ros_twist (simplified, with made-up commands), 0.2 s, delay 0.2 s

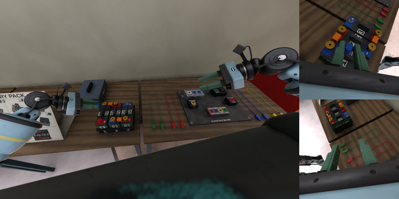R 398 -311 336, 36 74 -57, 90 -43 1, 44. L 512 195 188, 20 -80 -57, -97 -24 0, 20. Base. Camera 122 -17 614, 64 -14 -75, -22 -98 0

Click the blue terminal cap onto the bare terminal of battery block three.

right_twist: {linear: {x: 0.000, y: 0.000, z: 0.000}, angular: {x: 0.00, y: 0.00, z: 0.00}}
right_gripper: {position: 0.044}
left_twist: {linear: {x: 0.050, y: -0.213, z: -0.029}, angular: {x: 0.00, y: 0.01, z: -0.50}}
left_gripper: {position: 0.000}
cmd_vel: {linear: {x: 0.000, y: 0.000}, angular: {z: 0.00}}
